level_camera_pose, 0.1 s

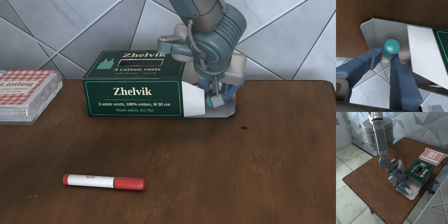R 57 414 834, -1 73 68, -97 -18 18, 24. Camera 443, -4 48 87, 100 8 0
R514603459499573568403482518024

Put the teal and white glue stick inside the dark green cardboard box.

R514604458499573568403482518039
